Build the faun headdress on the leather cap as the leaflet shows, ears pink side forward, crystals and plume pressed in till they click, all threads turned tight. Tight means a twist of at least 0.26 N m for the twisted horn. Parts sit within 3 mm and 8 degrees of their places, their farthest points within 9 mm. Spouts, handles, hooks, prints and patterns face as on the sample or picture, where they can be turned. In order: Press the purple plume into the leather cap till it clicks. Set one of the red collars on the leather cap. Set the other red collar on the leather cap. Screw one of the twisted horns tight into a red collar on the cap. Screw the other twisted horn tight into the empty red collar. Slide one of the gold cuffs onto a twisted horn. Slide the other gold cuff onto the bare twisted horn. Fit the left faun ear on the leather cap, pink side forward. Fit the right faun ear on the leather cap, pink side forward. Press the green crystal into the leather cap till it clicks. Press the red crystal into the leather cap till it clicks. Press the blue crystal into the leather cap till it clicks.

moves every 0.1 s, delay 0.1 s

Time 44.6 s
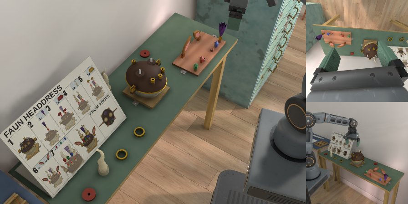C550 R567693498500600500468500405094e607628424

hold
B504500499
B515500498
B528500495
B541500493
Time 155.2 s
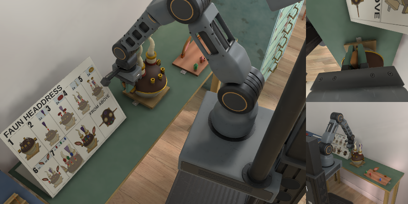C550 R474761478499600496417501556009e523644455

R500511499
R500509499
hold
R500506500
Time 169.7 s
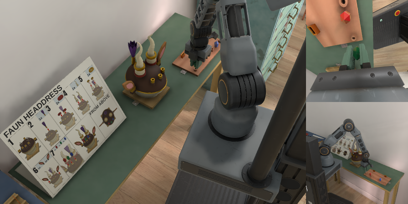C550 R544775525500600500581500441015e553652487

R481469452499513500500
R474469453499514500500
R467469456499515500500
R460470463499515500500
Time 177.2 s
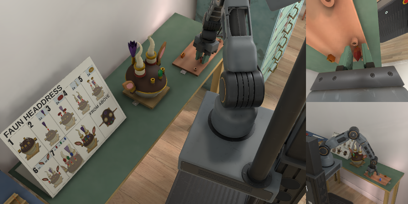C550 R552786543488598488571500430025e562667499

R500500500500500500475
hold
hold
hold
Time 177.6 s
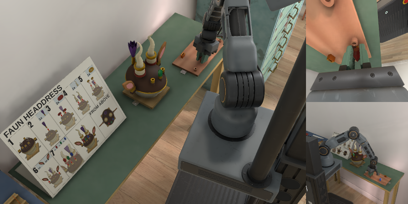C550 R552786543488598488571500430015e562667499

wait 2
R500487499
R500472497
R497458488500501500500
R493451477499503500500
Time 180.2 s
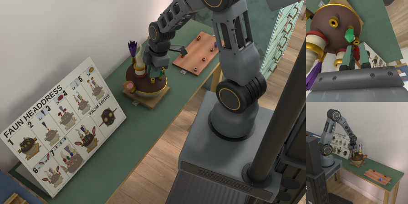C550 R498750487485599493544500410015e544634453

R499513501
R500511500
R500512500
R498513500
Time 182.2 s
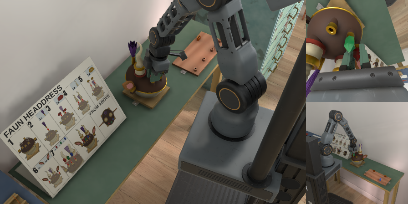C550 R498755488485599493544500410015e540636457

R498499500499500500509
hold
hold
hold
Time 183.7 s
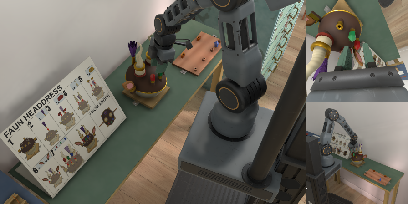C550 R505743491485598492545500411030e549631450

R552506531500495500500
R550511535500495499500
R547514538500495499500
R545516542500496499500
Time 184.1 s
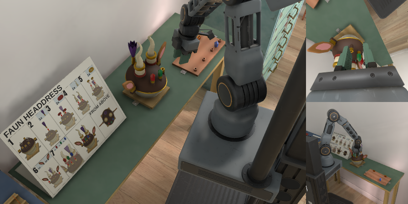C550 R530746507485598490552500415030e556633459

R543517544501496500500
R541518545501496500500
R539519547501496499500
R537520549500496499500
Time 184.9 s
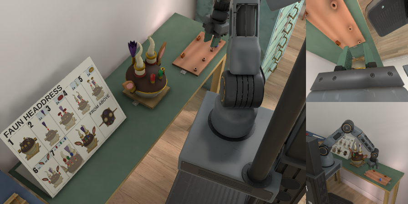C550 R563763549486598488563500422030e568656492

R525523549501497499500
R520522544500498500500
R513518531500498500500
R507514519
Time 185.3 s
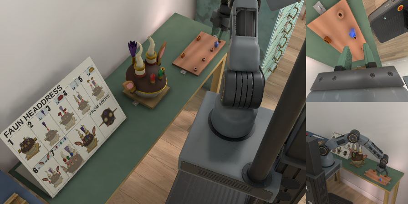C550 R571771566487598487566499425030e572670501

R502508509
R500503503501500500500
hold
hold
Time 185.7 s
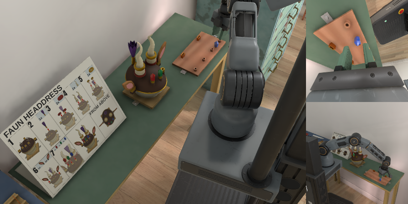C550 R572773569487598488566500425030e572677504

R500510500500498500500
R500519500500495500500
R499524500500494500500
R499524500501495500495
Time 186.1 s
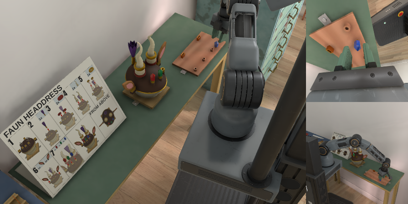C550 R572780569488598487571500429030e572682506

R500519500500497500500
R500512500
R500506500
hold
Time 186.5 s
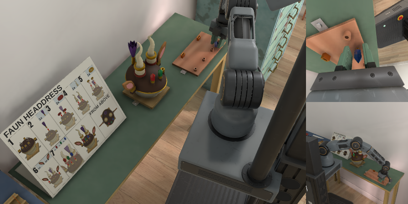C550 R572786569488598487573500431025e572686507

hold
R500499500501500500475
hold
hold
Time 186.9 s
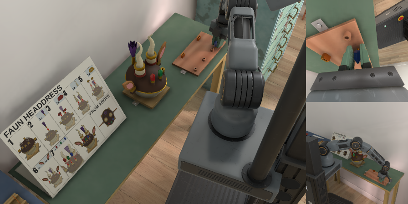C550 R572786569488599488573500431016e572686507

hold
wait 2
R499490499
R496479496
R486473485500502500500
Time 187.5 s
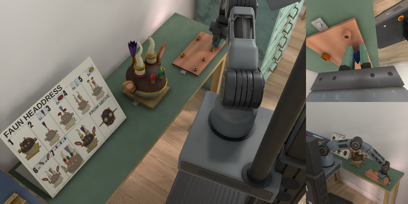C550 R572785569488599488573500431016e572685507

R475473473499504500500
R466473464499505500500
R462473460500506500500
R460475458500507500500
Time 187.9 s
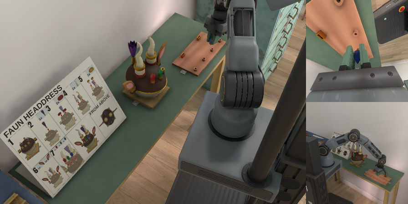C550 R562773558487599488569500427016e567667500

R459477457499507500500
R458478457499507500500
R458479456499507500500
R459480456499507501500
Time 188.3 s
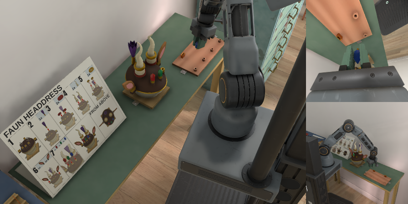C550 R544762540487599490561500420016e558650486

R458481456499507501500
R457482456499507500500
R458483457499507500500
R461487459500507501500
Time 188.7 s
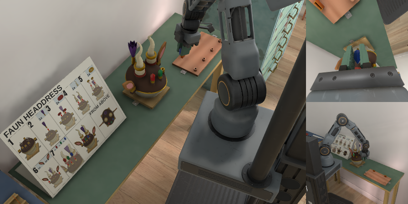C550 R526753520486599491552500414016e551640471

R465491463500506501500
R474497474
R483502484499501500500
R492503493
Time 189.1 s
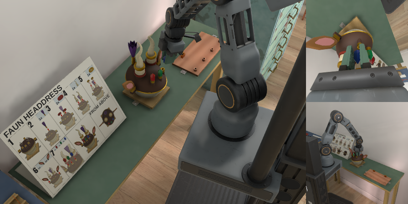C550 R511749504485599493545500411016e548635460

hold
hold
hold
hold
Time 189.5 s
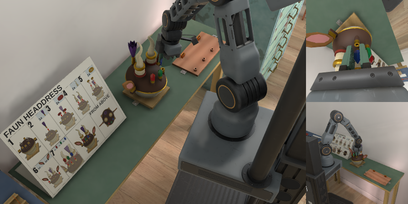C550 R509750503485599492544500410016e547635460

R500506500
R500512500
R500512500501500500500
R500510500
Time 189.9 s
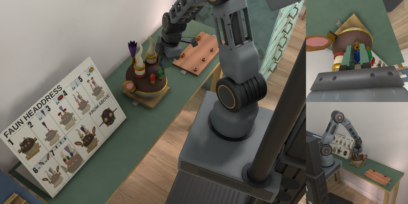C550 R509753503485599492544500410016e546636462

R500510500
R499512499
R499510499
R498513499
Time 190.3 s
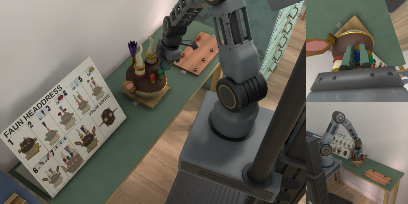C550 R509756503484599494544502410016e544637464

R498514499
hold
R499510499
R499507499
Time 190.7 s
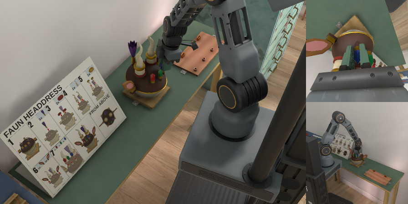C550 R509756503484598494544501410016e544637464

hold
hold
R499503499
R499499499
hold
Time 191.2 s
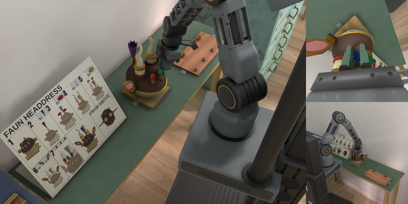C550 R509756503484599494544501410016e544637464

hold
hold
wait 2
R499499499499500500510
R499499499499500500509
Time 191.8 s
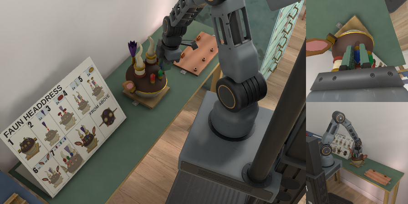C550 R509756503484599494544501410016e544637464

hold
hold
hold
hold
hold
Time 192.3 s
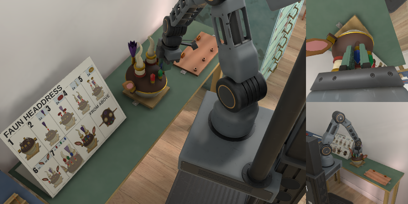C550 R509756503484599493544501410023e544637464

hold
hold
hold
R502488500
R506475499500500500535
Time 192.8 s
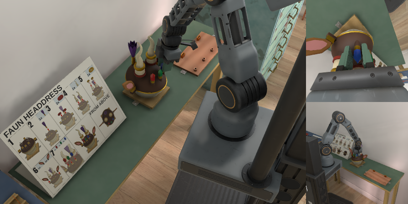C550 R509756502484599493544501410025e544637464

R518465494501500498500
R530461489501500496500
R537467486502500495500
R539476486502500495500
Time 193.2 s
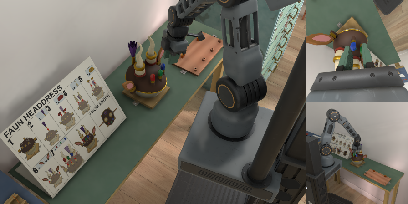C550 R517741500487599494544500410025e553631451

R531485489501500496500
R520492492
R509497496
R503499499
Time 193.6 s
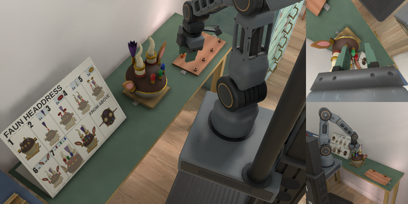C550 R530734495492600496544500410041e561628439

hold
hold
hold
hold
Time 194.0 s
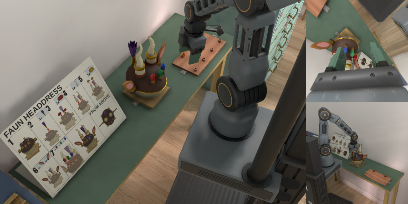C550 R531733495492600496544500410060e562628438

hold
hold
hold
hold
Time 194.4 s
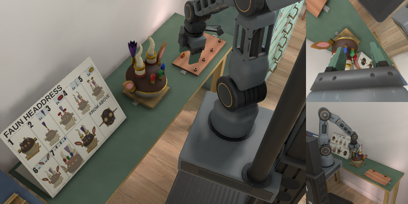C550 R531733495492600496544500410060e562628438

hold
hold
hold
hold
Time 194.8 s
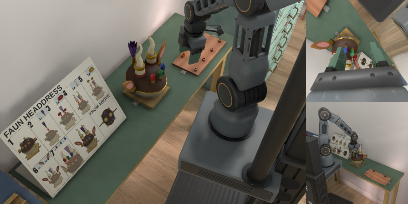C550 R531733495492600496544500410060e562628438

done
